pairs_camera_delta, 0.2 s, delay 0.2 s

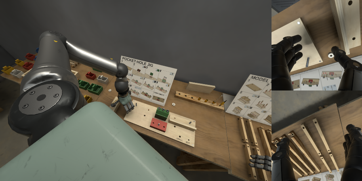R 632 383 478, 0 61 80, -75 -53 40, 126, tips 0 -75 145, 23 74 147, 0 74 147, -23 74 147. L -74 109 742, 0 60 80, -65 -60 46, 69, tips 0 44 145, 23 -43 147, 0 -42 147, -23 -42 147. Base. Head 42 53. Camera 735, 0 -61 -80

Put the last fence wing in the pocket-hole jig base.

R: position x=+0 y=+0 z=+0 thumb thumb_x=+0 thumb_y=+0 thumb_z=+0 index index_x=+0 index_y=+0 index_z=+0 middle middle_x=+0 middle_y=+0 middle_z=+0 ring ring_x=+0 ring_y=+0 ring_z=+0 | L: position x=-30 y=-10 z=+9 rotation rx=+0.3 ry=-12.5 rz=-16.4 grip=+1 thumb thumb_x=+0 thumb_y=+1 thumb_z=+0 index index_x=+0 index_y=+0 index_z=+0 middle middle_x=+0 middle_y=-1 middle_z=+0 ring ring_x=+0 ring_y=+0 ring_z=+0 | base forward=+0 left=+0 turn_left=+0.0 | head pan=-0.1 tilt=+0.0
